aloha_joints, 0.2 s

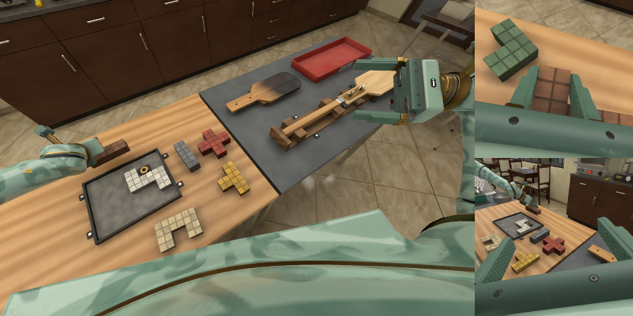R joints -5 42 37 118 -84 93 -96, 367 -322 339, 42 90 -12, 89 -38 27, 110. L joints 59 62 -85 101 31 -69 -67, 547 410 80, 69 32 -65, 41 -91 -1, 40. Torso joints 375. Base. Camera 120 -13 575, 50 -10 -86, -20 -98 0
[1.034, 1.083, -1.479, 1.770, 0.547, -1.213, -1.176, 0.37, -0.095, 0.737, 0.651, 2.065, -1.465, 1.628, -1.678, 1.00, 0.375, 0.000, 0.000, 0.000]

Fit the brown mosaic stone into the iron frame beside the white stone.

[0.953, 1.228, -1.487, 1.964, 0.474, -1.243, -1.086, 0.23, -0.096, 0.737, 0.652, 2.064, -1.466, 1.628, -1.679, 1.00, 0.375, 0.000, 0.000, 0.000]
